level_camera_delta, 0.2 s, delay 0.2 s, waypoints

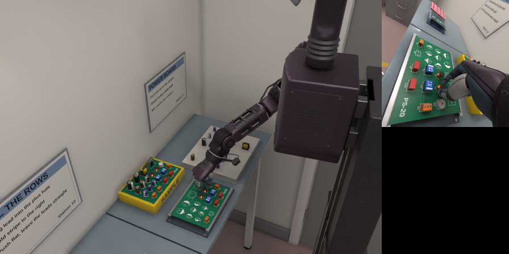R 22 956 940, 1 100 0, -84 1 -55, 3, tips 13 28 104, 14 49 105, 6 37 52, -9 36 47, -18 35 43. Base. Camera 1792, -2 59 81, 100 3 0

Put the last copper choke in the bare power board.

R500501500500500501504t500496500i500503500m500500500r500500500l500500501 B500500500
